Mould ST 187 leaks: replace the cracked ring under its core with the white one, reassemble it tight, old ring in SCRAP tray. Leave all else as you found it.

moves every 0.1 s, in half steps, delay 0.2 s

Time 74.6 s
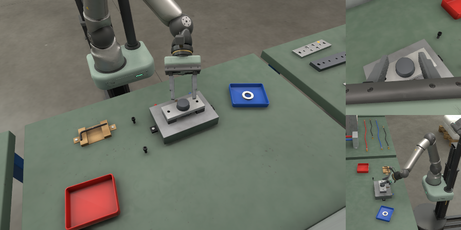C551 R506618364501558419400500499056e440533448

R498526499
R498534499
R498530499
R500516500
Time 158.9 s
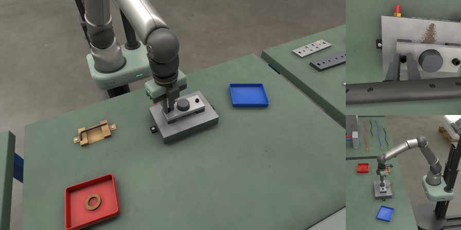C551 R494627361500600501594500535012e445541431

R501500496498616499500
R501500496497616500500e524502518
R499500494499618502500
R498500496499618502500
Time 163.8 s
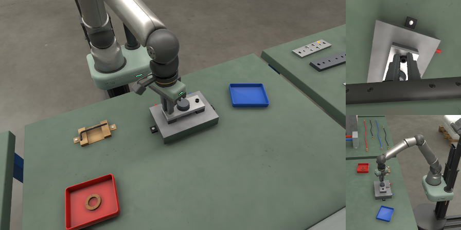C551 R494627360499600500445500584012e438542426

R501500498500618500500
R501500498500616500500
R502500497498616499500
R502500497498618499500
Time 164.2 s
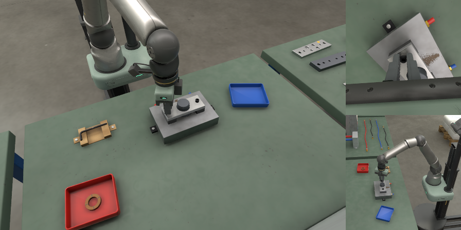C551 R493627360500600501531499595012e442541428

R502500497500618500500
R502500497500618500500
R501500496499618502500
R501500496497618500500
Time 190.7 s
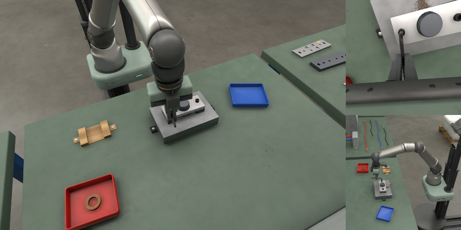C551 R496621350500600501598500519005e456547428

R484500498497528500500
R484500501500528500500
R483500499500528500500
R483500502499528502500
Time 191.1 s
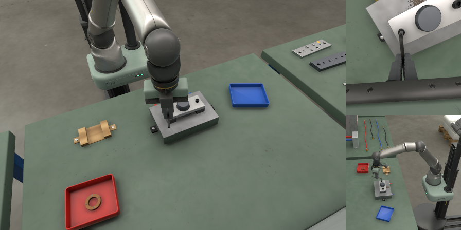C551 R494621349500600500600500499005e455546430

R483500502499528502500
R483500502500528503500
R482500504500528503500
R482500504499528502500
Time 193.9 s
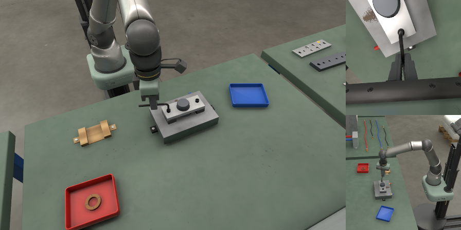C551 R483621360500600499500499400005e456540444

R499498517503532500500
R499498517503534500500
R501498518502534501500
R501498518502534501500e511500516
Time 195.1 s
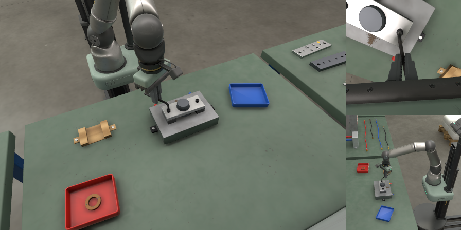C551 R484622366500600498437499422007e459540451

R500498503500498500500
hold
hold
hold
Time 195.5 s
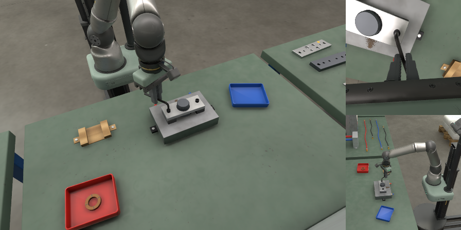C551 R484621366499600497435497424008e460540452

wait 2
R500500503501488498500
R498502499501472496500
R498502496502468494500
R498502496501472496500
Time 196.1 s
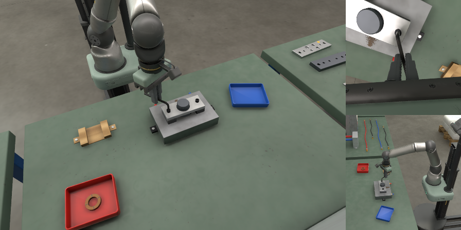C551 R484621366500600498442498418006e458539451

R500500497500482497500
R501498498
R502496501
R502494501
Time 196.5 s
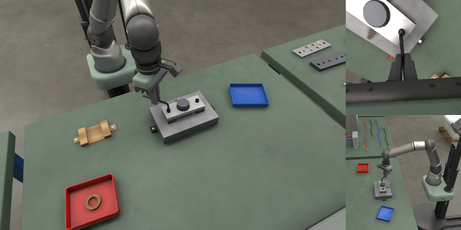C551 R484622365503600499457500410005e456539449

R502492501
R500490500
R500480500
R500468500
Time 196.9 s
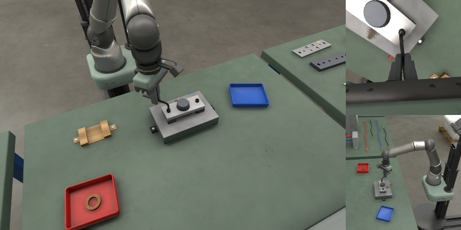C551 R484621365503600499457500410005e456539449

R499472502500494500500
R503484502502486501500
R511490506500466500500
R517494508497446500500
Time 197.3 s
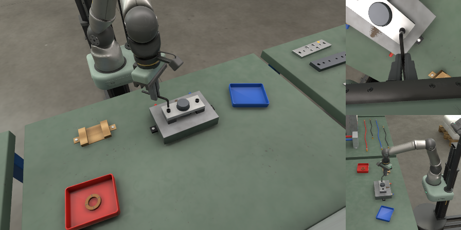C551 R484616366503600499460500408005e455538450

R520498507497430500500
R523498510499420502500
R524496511499416502500
R526496512497416500500
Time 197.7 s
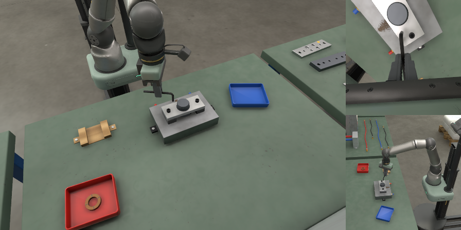C551 R488615367503600499503499400005e453537449

R524498511497416500500
R524498511499414502500
R526498512499414502500
R526498512499414502500
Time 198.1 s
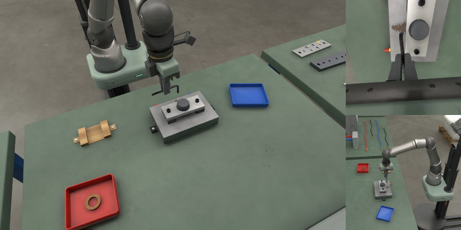C551 R493614370503600499563498423005e451536448

R524498511497414500500
R524500511498416499500e504502498
R526500512500416500500
R526502512499414502500
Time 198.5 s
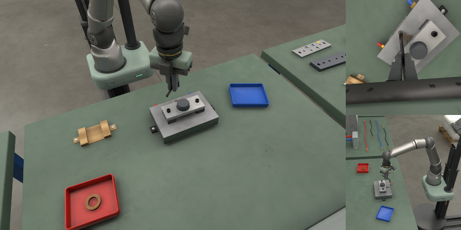C551 R499614372502600499597498477005e451537447

R523502510499414502500
R524502511497414500500
R526504512497414500500
R526502512499416502500
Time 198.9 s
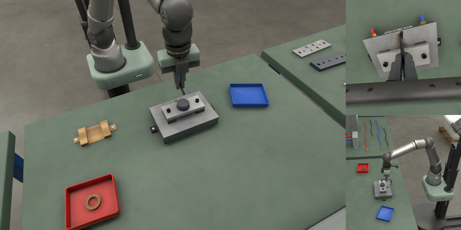C551 R505614374502600500591498541005e451537446

R524502511500414500500
R524504511500414500500
R524504511500416500500
R526504512499414502500
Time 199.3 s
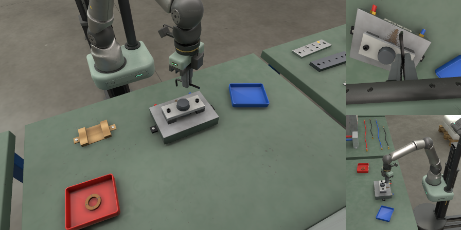C551 R510615377502600500547499588005e451538444

R526504512497414500500
R524506511498414499500
R524506511500416500500
R524506511500418500500
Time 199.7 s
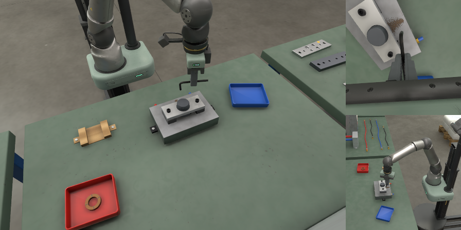C551 R516616380501600500483500599005e452539441

R524506511500424500500e509508494
R518504509500436500500
R511504506500458500500
R504502501500478500500
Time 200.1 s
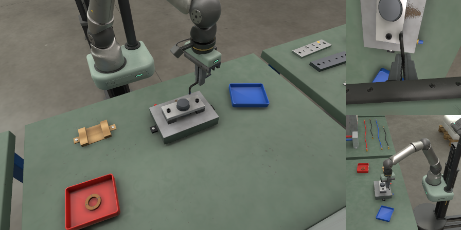C551 R521617382501600501431500572005e454541439

hold
R502500501
hold
hold
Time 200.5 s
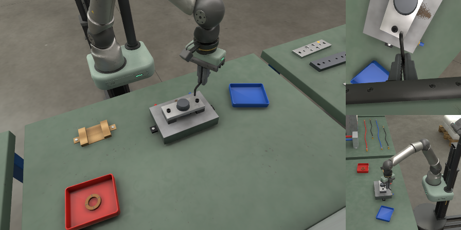C551 R522618382500600501420500561005e454541439

R502500497497500500500
R504502491
R508504486494500501500
R509506484490500500500
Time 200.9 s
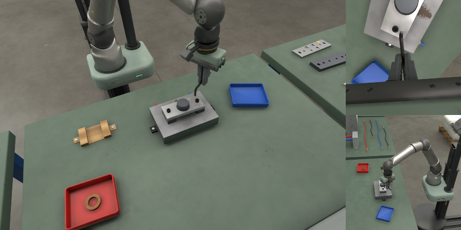C551 R523618382500600500420500560005e454542439

R506506492492500501500
R501504496494500501500
R501504498
R499504502
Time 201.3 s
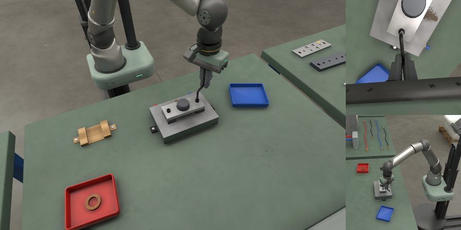C551 R524619379500600494420503560005e455542439

R499504502
R500502500
R502502501500496500500
R500502503500494500500
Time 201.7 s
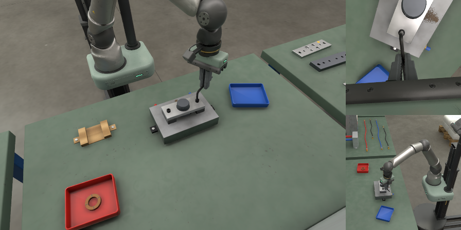C551 R524620379500600493420504560005e455542439

R502502501500500500500
R504502498500506500500
R502500497500508500500
R502500497500508500500
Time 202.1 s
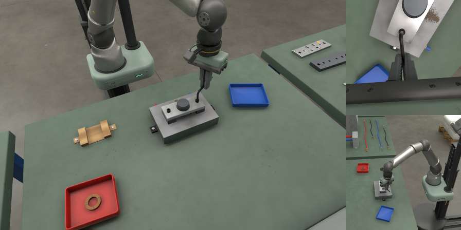C551 R524620379500600493420504560005e456542439

R498500499500502500500
R497502500500494500500
hold
R500502500
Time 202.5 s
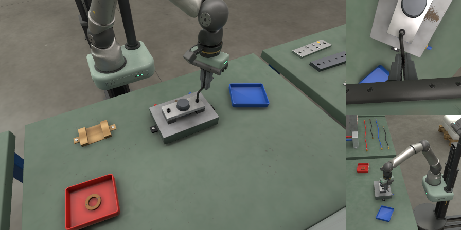C551 R524620379500600493421504561005e456542439

R500504500
hold
hold
hold
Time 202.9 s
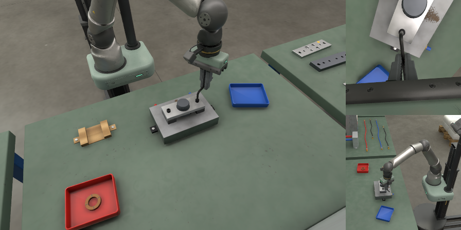C551 R524621379500600493421504561005e456542439

R500500500
hold
R501500498500502500500
R502500497500510500500
R506502495500520500500
R509502492500526500500
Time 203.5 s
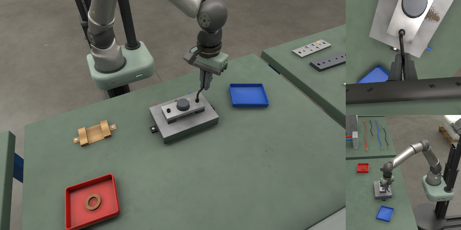C551 R524621379500600494422504562005e456543439

R509502492500528500500
R510502487498530499500
R511502486498532499500
R511502486498532499500
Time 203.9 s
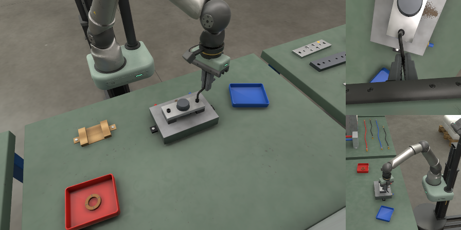C551 R525621378498600494433503574005e459544438

R509502484498532499500
R509502484497532498500
R511502483497532498500
R509500482497532498500
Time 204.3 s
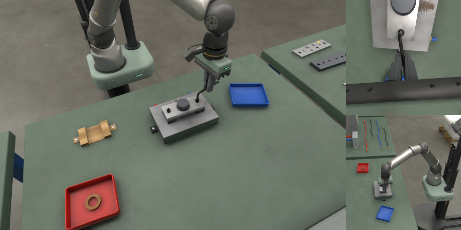C551 R527621377496600495450502586006e462546437

R507500480497532498500
R507500480497532498500
R506502479498532499500
R506502479498532499500
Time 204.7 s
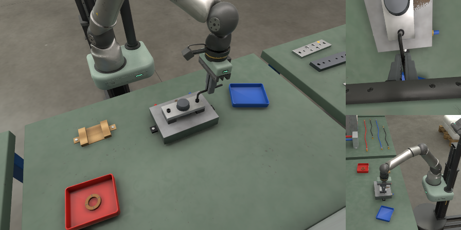C551 R528621375496600496468503595006e464548436

R504502478497532498500
R504502478496534499500
R503502477496534499500
R501500476497534498500
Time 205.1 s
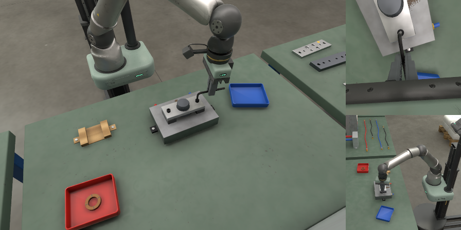C551 R528621373495600497488502599006e466550434

R499500474497534498500
R499500474496534499500
R498500473496536499500
R495500474496536499500
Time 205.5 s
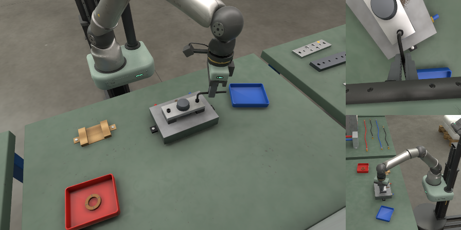C551 R528621371494600499509502600006e468552433

R495500474496536499500
R493500472496536499500
R492500471496536499500
R489500471494534501500
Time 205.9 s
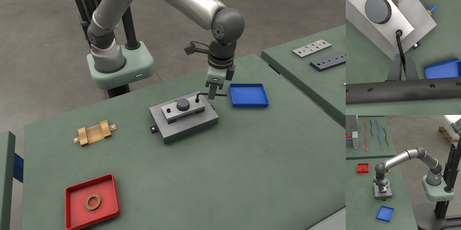C551 R528621369494600500531502595007e469554432

R489500471494536501500e510506500
R488500470494536501500
R485500471494536501500
R485500471494536501500
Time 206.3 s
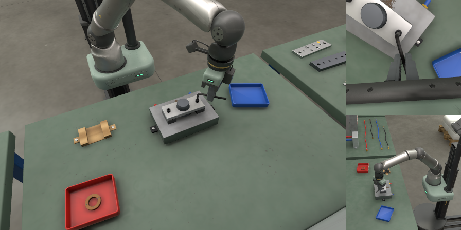C551 R528621367494600502551502586008e470555432

R482500471496536502500
R480500470496536502500
R478500470496536502500
R500500497500500500500
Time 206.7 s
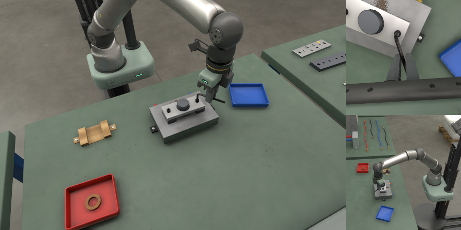C551 R527621365495600503568501574009e470556431

hold
hold
hold
hold
